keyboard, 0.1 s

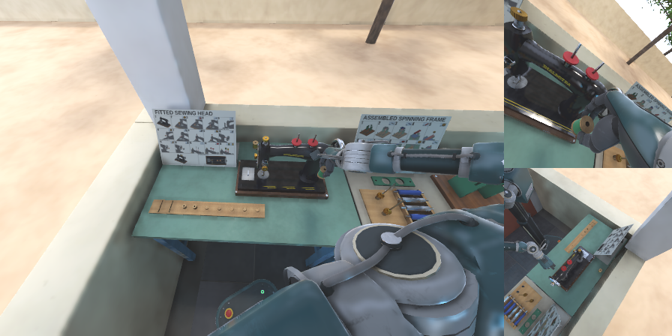R 275 543 398, 0 100 0, 14 0 99, 26, tips 15 25 124, 24 66 125, 6 66 125, -10 42 58, -22 41 53. Base. Head -27 53. Camera 793, 0 80 60, 100 0 0

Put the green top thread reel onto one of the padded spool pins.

> a10 r17 w11 q4 x15 ring 0 0 1
